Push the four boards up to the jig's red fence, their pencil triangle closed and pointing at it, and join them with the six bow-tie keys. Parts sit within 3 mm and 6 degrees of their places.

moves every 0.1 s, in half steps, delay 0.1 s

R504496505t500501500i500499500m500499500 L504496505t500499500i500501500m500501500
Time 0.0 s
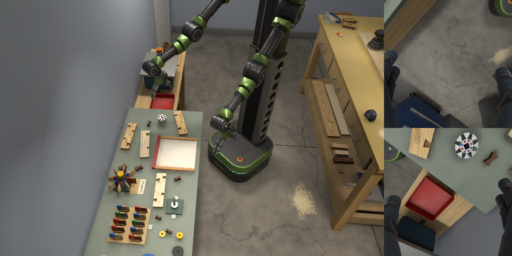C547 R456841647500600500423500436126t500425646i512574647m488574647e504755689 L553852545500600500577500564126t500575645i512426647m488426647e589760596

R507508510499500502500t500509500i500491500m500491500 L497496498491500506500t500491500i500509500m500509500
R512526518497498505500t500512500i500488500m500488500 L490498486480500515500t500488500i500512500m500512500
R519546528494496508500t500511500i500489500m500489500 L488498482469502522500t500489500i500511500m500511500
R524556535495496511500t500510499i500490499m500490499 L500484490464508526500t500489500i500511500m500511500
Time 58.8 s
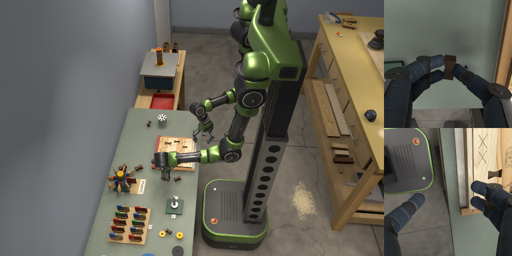C547 R521870569484598488401485509062t500459646i512538646m488538646e588801616 L472875508499600495524505597007t500512645i512488646m488487646e552802496

L527500644502484502500
L526500642502484502500
L526502636502484502500
L524504624502484500500
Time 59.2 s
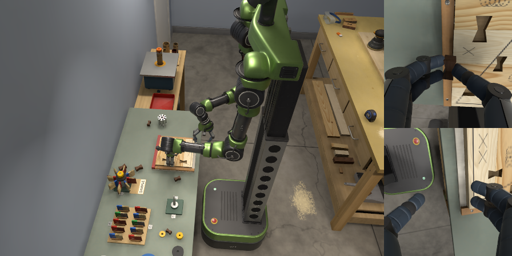C547 R521870569484598488401485509062t500459646i512538646m488538646e588801616 L476875534499600495515505599007t500512645i512488646m488487646e556803498

L518510600502488500500
L514516573500492500500
L508512539500496502500
L505506518
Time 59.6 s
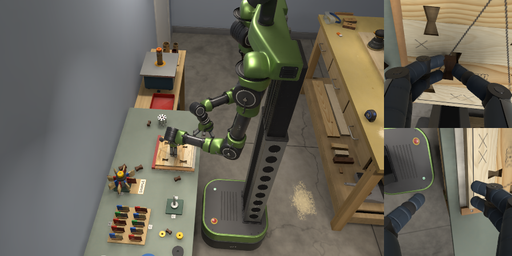C547 R521870569484598488401485509062t500459646i512538646m488538646e588801616 L479877550500600494508506600007t500512645i512488646m488487646e555803501

hold
L502500500
hold
hold
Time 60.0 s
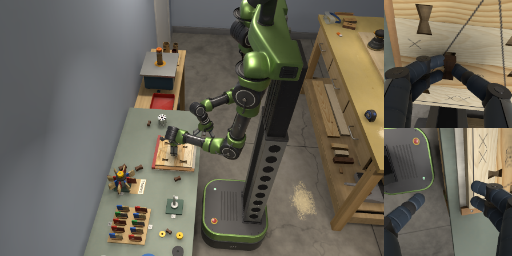C547 R521870569484598488402485509062t500459646i512538646m488538646e588801616 L480877552499600495508505600007t500512645i512488646m488487646e555803501

hold
hold
L502500498
R502498498
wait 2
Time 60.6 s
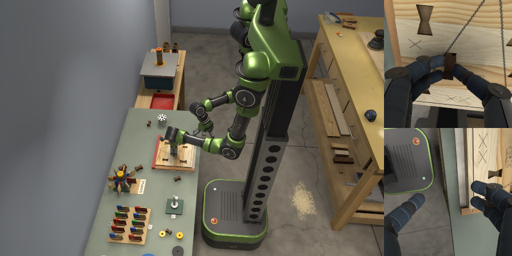C547 R521870569484598488401485509062t500459646i512538646m488538646e588801616 L479877551499600495508505600007t500512645i512488646m488487646e555803501

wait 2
L502502502498498498500
L502506502498496498500
L500508502
L502508502
